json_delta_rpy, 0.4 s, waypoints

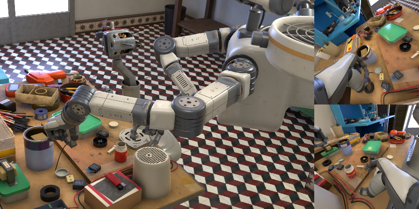R 331 144 68, 34 62 -71, 90 -44 4, 59, tips 15 10 124, 24 83 125, 6 83 125, -10 40 66, -21 39 59. L 518 342 138, -5 -5 -100, -87 50 2, 0, tips 18 -40 107, 20 -51 108, 6 -45 63, -10 -43 56, -22 -42 51. Camera 151 1304 826, 11 -88 -47, -98 -17 9

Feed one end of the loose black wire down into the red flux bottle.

{"right": {"position": {"x": 0.5, "y": 0.1, "z": -0.1}, "thumb": {"thumb_x": 0.1, "thumb_y": 0.1, "thumb_z": 0.0}, "index": {"index_x": 0.0, "index_y": -0.2, "index_z": 0.0}, "middle": {"middle_x": 0.0, "middle_y": -0.2, "middle_z": 0.0}, "ring": {"ring_x": -0.1, "ring_y": -0.1, "ring_z": 0.0}, "little": {"little_x": -0.7, "little_y": 0.6, "little_z": -1.4}}, "left": {"position": {"x": -67.8, "y": -68.9, "z": 58.4}, "rotation": {"roll": -8.6, "pitch": 7.9, "yaw": -8.4}, "thumb": {"thumb_x": 0.6, "thumb_y": -5.1, "thumb_z": -3.0}, "index": {"index_x": 0.8, "index_y": 5.3, "index_z": -3.3}, "middle": {"middle_x": 0.0, "middle_y": 0.3, "middle_z": 0.6}, "ring": {"ring_x": -0.4, "ring_y": 0.4, "ring_z": 0.0}, "little": {"little_x": 0.7, "little_y": 0.8, "little_z": 0.6}}}
